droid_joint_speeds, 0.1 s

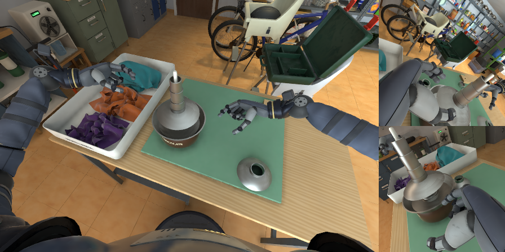R joints 53 60 -71 101 129 -41 -4, 469 -120 172, -42 71 -56, 86 51 0, 49, tips 15 3 124, 15 90 125, 6 44 74, -10 40 66, -22 39 60. L joints 29 51 -15 89 119 -65 15, 539 239 281, -24 -92 -32, -97 26 -1, 60, tips 15 -9 124, 24 -84 126, 6 -84 125, -10 -40 66, -22 -39 59. Torso joints 727. Base. Camera 122 4 628, 58 3 -82, 5 -100 0

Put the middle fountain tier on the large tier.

[-0.33, 0.25, 0.22, -0.25, 0.35, -0.68, -0.76, 0.49, 0.000, 0.000, 0.000, 0.000, 0.000, 0.000, 0.000, 0.000, 0.000, 0.000, 0.000, 0.000, 0.000, 0.000, 0.000, 0.00, 0.00, 0.00, -0.02, 0.00, -0.01, -0.01, 0.37, 0.000, 0.000, 0.000, 0.000, 0.000, 0.000, 0.000, 0.000, 0.000, 0.000, 0.000, 0.000, 0.000, 0.000, 0.000, 0.000, 0.000, 0.000, 0.00]
